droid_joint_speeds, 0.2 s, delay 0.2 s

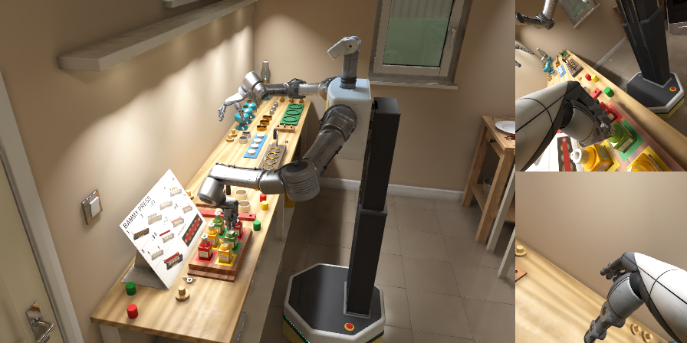R joints 47 60 -41 126 46 -88 64, 623 -254 1150, 0 0 -100, 100 0 0, 104, tips 9 -10 133, 25 112 135, 7 113 135, -11 113 131. L joints 24 85 -38 107 121 -70 -87, 446 438 989, 1 0 -100, 22 98 0, 3, tips 16 -36 135, 26 -55 135, 6 -56 134, -11 -47 60. Torso joints 853. Base. Camera 76 1668 1915, 18 -86 -48, -98 -21 0

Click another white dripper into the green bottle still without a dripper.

[0.00, 0.00, 0.00, 0.00, 0.00, 0.00, 0.00, 0.00, 0.000, 0.000, 0.000, 0.000, 0.000, 0.000, 0.000, 0.000, 0.000, 0.000, 0.000, 0.000, 0.01, 0.04, 0.02, 0.03, 0.03, -0.01, 0.03, 1.00, -0.007, 0.060, 0.023, 0.005, -0.026, 0.010, -0.003, -0.009, 0.005, 0.000, 0.000, 0.000, 0.000, 0.000, 0.000, 0.00]
